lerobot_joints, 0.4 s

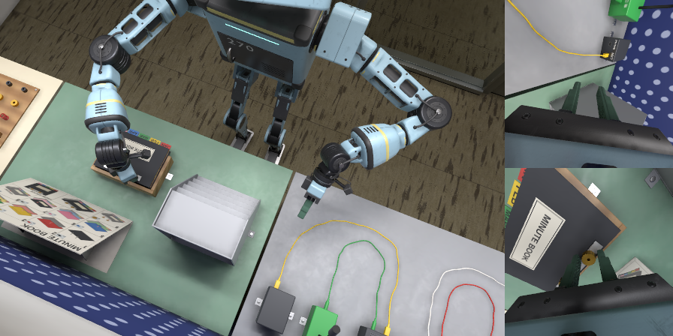R joints 93 29 -84 64 -100 85 -109, 600 -236 100, 1 0 -100, 59 81 0, 32. L joints 59 76 -57 126 37 -53 -35, 495 347 165, 73 -8 -68, 68 -8 73, 30. Torso joints 483. Base. Camera 793 277 1324, -30 -11 -95, -41 91 2
{"right_j1.pos": 92.8, "right_j2.pos": 28.8, "right_j3.pos": -83.7, "right_j4.pos": 63.8, "right_j5.pos": -100.4, "right_j6.pos": 84.8, "right_j7.pos": -109.0, "right_grip.pos": 29, "left_j1.pos": 58.6, "left_j2.pos": 76.0, "left_j3.pos": -57.0, "left_j4.pos": 125.9, "left_j5.pos": 37.0, "left_j6.pos": -52.8, "left_j7.pos": -35.1, "left_grip.pos": 28, "t1.pos": 483.0, "forward.pos": 0.0, "left.pos": 0.0, "turn_left.pos": 0.0}

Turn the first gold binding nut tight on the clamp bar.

{"right_j1.pos": 93.8, "right_j2.pos": 28.9, "right_j3.pos": -85.8, "right_j4.pos": 63.9, "right_j5.pos": -99.0, "right_j6.pos": 83.8, "right_j7.pos": -159.2, "right_grip.pos": 29, "left_j1.pos": 58.6, "left_j2.pos": 76.0, "left_j3.pos": -57.0, "left_j4.pos": 125.8, "left_j5.pos": 37.0, "left_j6.pos": -52.8, "left_j7.pos": -35.1, "left_grip.pos": 28, "t1.pos": 483.0, "forward.pos": 0.0, "left.pos": 0.0, "turn_left.pos": 0.0}
